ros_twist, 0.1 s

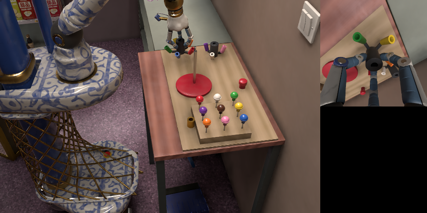R 477 178 105, 15 9 -99, 85 50 17, 31, tips 0 -26 146, 22 12 146, -17 10 146. Base. Camera 390 -1074 916, -1 73 -69, 100 -2 -4

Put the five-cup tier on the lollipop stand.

twist: {linear: {x: 0.010, y: -0.036, z: 0.071}, angular: {x: 0.00, y: 0.00, z: -0.67}}
gripper: {position: 0.016}
thumb: {thumb_x: 0.000, thumb_y: 0.000, thumb_z: 0.000}
index: {index_x: 0.000, index_y: 0.000, index_z: 0.000}
middle: {middle_x: 0.000, middle_y: 0.000, middle_z: 0.000}
cmd_vel: {linear: {x: 0.000, y: 0.000}, angular: {z: 0.00}}
